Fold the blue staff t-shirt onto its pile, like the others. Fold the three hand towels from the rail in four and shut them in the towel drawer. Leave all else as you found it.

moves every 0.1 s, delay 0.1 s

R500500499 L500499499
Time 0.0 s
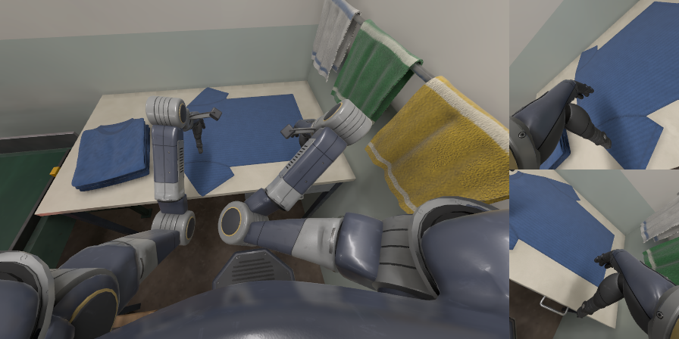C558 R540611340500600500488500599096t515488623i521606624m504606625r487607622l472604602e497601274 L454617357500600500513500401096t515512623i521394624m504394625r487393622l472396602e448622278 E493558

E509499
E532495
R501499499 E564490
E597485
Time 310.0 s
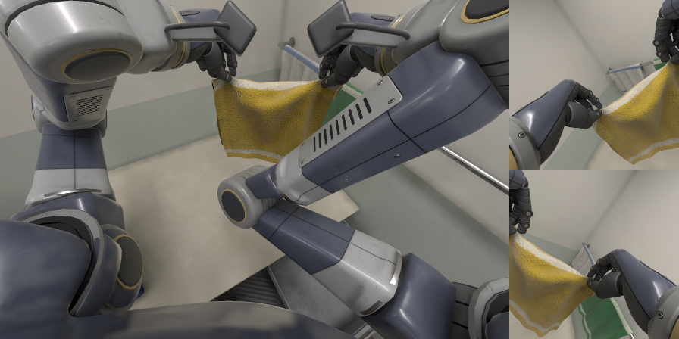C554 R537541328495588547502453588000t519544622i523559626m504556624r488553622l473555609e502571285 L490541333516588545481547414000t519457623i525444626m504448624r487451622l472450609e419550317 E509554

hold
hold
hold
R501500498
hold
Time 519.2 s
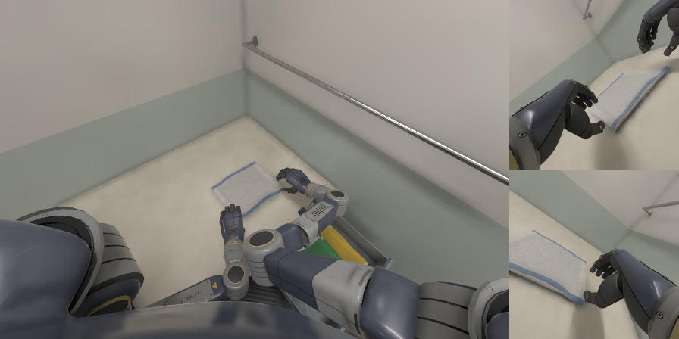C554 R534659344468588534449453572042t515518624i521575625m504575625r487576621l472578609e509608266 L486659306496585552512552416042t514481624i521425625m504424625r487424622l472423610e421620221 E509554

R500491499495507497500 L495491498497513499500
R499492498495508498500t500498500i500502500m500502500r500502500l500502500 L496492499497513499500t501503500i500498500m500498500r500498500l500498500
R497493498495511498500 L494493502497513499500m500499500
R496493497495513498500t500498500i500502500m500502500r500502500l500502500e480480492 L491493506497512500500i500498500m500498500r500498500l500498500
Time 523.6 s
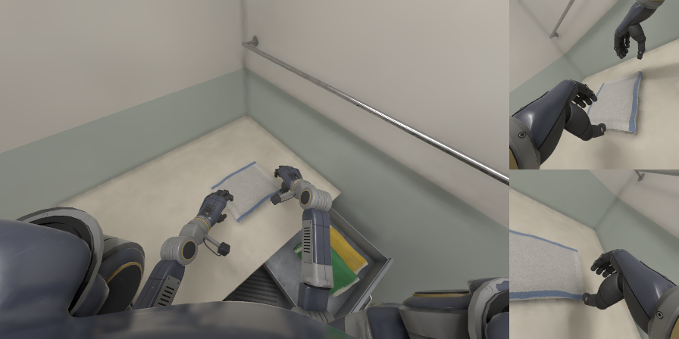C554 R529653341486596526480471594050t515514624i522579625m504580625r487580621l472582609e540632230 L477653314519590539472543414051t515486624i521421625m504420625r487420622l472419610e442610197 E509554

Re542507502
Re537504503
Re526502503
hold
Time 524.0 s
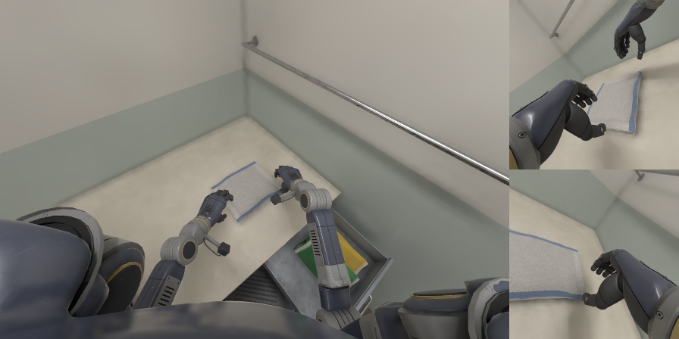C554 R529653341486595526480471594050t515514624i522579625m504580625r487580621l472582609e555634231 L477653314519590539472543414051t515486624i521421625m504420625r487420622l472419610e442610197 E509554

hold
Re505500501
hold
hold
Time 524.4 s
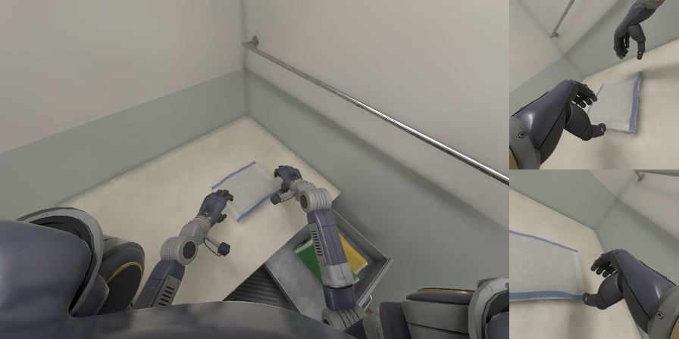C554 R530653342486595526480471594050t515514624i522579625m504580625r487580621l472582609e557634231 L477653314519590539472543414051t515486624i521421625m504420625r487420622l472419610e442610197 E509554

R499499499t500499500i499501500m500501500r500501500l500501500 Li500499500m500499500r500499500l500499499
R497499498498504500500 L496500504499504500500
R494499496496509500500i500501500e499500502 L490499511498509501500e475514521
R490499495496512500500e500500502 L489499518496511502500l500499500e482521530
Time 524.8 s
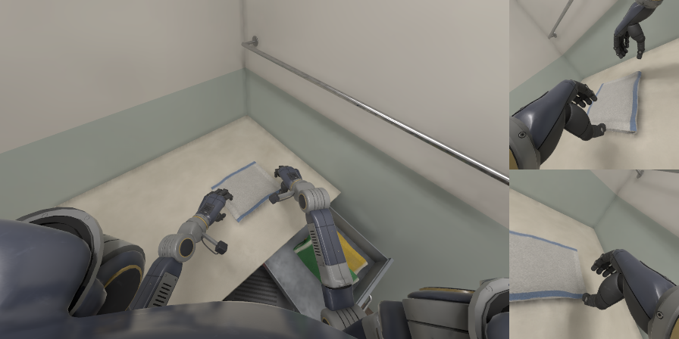C554 R528653341487596524485474595052t515514624i521580625m504580625r487581621l472583609e556634232 L475653317521591536466541416051t515486624i521420625m504420625r487419622l472418609e436613202 E509554

R491500494496515500500 L491499523494509503500e496527536
R489500493496514500500 L494500527493508504500
R490500493496513501500 L497500530492508504500
R489501493496513501500 L499500533492508504500
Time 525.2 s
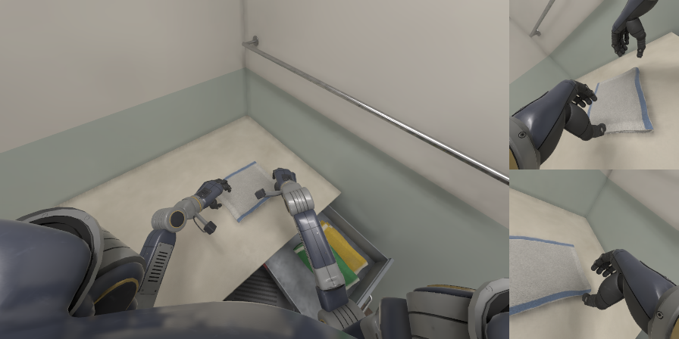C554 R524653338492597521506480598052t515514624i521580625m504580625r487581621l472583609e554634233 L472653328521595523453531417052t515486624i521420625m504420625r487419622l472417609e438626220 E509554

R488502493496513501500 L501501534493508504500
R488502494496514501500 L503502535493508504500
R488502494496514501500 L504502534493508504500
R488502494496513500500 L506502532493508504500
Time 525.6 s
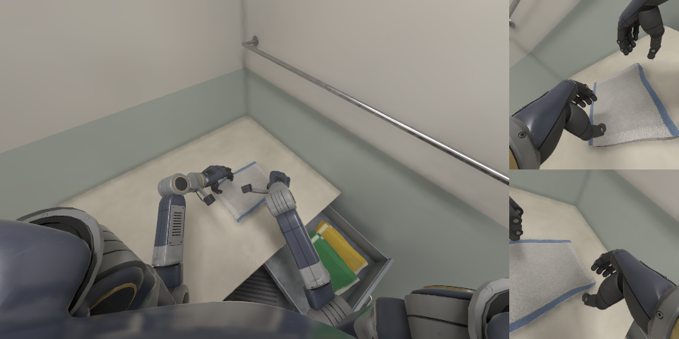C554 R519654335494598516527486595052t515514624i521580625m504580625r487581621l472583609e547634234 L473654343517598510441518421052t515486624i521420625m504420625r487419622l472417609e455634247 E509554

R489502495496513500500 L507502530493508504500
R489504496497513501500 L508503526495509504500
R489507496497513502500 L509506523497512503500
R489511497497513502500 L510509522498513502500
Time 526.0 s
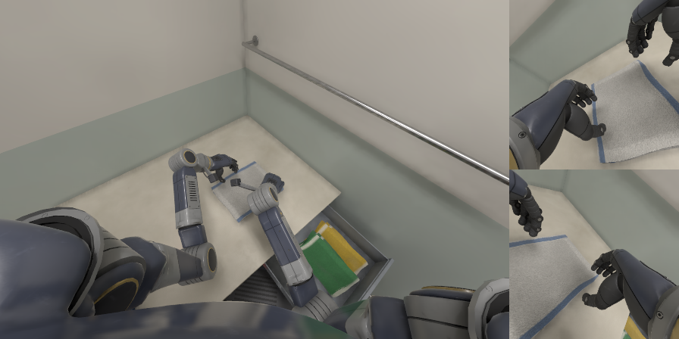C554 R514656333495599512546491588052t515514624i521580625m504580625r487581621l472583609e538632236 L476657355513599499429509430052t515486624i521420625m504420625r487419622l472417609e466631269 E509554

R489513499498514502500 L511512521499513502500
R490513500498512501500 L510513518499512502500
R492512500498509501500 L509511513499510502500
R495509500499507501500 L507508508500506501500
